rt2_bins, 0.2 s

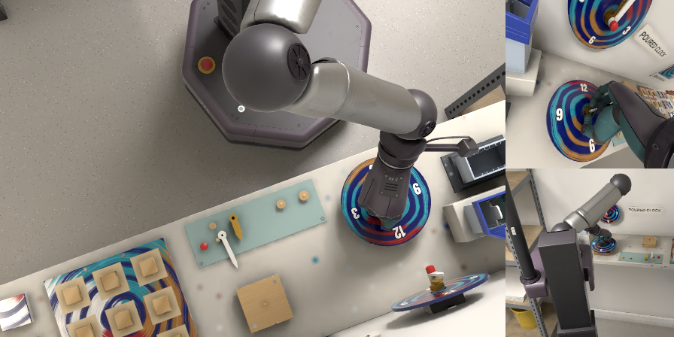R 478 -166 50, 0 1 -100, 67 -74 0, 7, tips 18 31 107, 19 61 108, 7 44 64, -9 41 57, -21 41 51. Base. Camera 411 -420 1320, -10 8 -99, 61 79 1

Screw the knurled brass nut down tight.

0 128 128 128 127 128 75 255 128 128 128 128 128 128 128 129 127 127 129 127 128 128 128 128 128 128
